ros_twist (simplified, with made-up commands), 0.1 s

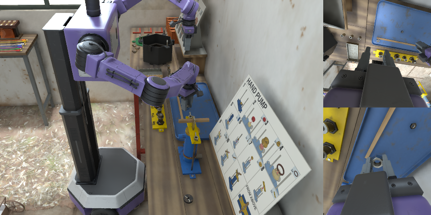R 484 -83 65, 1 0 -100, 72 69 1, 29. L 486 187 270, 0 0 -100, 9 -100 0, 36. Base. Camera 338 -1198 931, 1 79 -62, 100 0 2

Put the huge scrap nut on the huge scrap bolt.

right_twist: {linear: {x: -0.127, y: 0.053, z: 0.039}, angular: {x: -0.08, y: 0.00, z: 2.12}}
right_gripper: {position: 0.001}
left_twist: {linear: {x: 0.000, y: 0.000, z: 0.000}, angular: {x: 0.00, y: 0.00, z: 0.00}}
left_gripper: {position: 0.036}
cmd_vel: {linear: {x: 0.000, y: 0.000}, angular: {z: 0.00}}
